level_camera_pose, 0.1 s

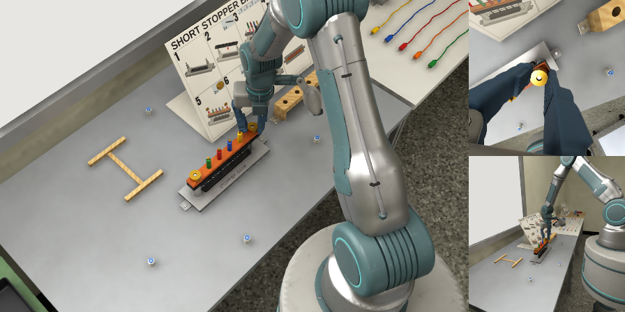R 56 1087 835, 0 100 0, 100 0 -1, 25. Camera 1187, 0 82 57, 100 0 0
R514772459500600500600500499025

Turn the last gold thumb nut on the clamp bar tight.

R514772458499600500596501472015
